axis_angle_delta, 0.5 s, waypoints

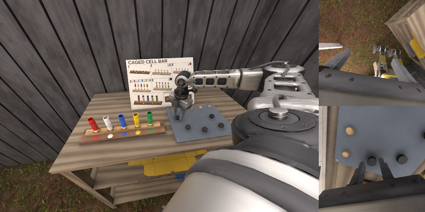R 340 -430 32, 0 0 -100, -100 3 0, 37. L 340 331 318, 0 0 -100, 0 -100 0, 110. Base. Head -44 38. Camera 102 -60 434, 57 -54 -62, -69 -72 0

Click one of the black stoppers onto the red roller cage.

right position: 0.0 0.0 -1.2; rotation: -0.17 -0.01 -0.99 0.1
left position: 0.0 0.0 0.0
base: 0.0 0.0 0.0
head: 0.1 0.0
